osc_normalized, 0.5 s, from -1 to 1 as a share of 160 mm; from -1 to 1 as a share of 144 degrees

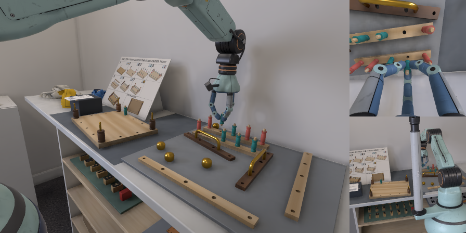R 646 -9 79, 0 0 -100, 58 81 0, 9, tips 0 -13 146, 11 6 146, -10 6 146. Base. Camera 33 -362 284, 69 66 -30, 70 -71 3

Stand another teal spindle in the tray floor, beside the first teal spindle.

[-0.192, 0.401, 0.223, 0.000, 0.000, 0.000, 1.00, 0.000, 0.000, 0.000, 0.000, 0.000, 0.000, 0.000, 0.000, 0.000, 0.000, 0.000, 0.000]
